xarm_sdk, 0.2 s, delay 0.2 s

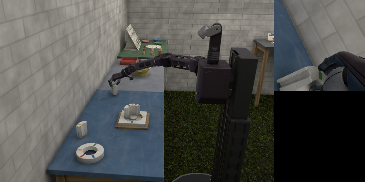R 686 -392 74, 33 -18 -93, 90 35 25, 22, tips 12 27 105, 19 60 105, 3 61 104, -8 34 55, -18 33 50. Base. Camera 322 1437 807, 10 -92 -39, -99 -10 0
arm.set_servo_cartesian([686.4, -392.2, 73.7, 164.7, 16.0, 106.6])
arm.set_gripper_position(227)
arm.move_thumb(12.4, 26.7, 105.1)
arm.move_index(18.9, 60.4, 104.8)
arm.move_middle(2.9, 61.2, 104.4)
arm.move_ring(-7.9, 34.1, 55.4)
arm.move_little(-17.6, 32.5, 50.4)
base.move(0.0, 0.0, 0.0)

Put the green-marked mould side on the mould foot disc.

arm.set_servo_cartesian([685.6, -392.5, 92.2, 164.6, 16.0, 106.6])
arm.set_gripper_position(70)
arm.move_thumb(12.8, 43.9, 99.5)
arm.move_index(18.3, 52.7, 103.2)
arm.move_middle(3.7, 53.1, 102.5)
arm.move_ring(-8.0, 34.2, 54.8)
arm.move_little(-17.4, 32.5, 50.5)
base.move(-0.1, -0.2, 0.0)
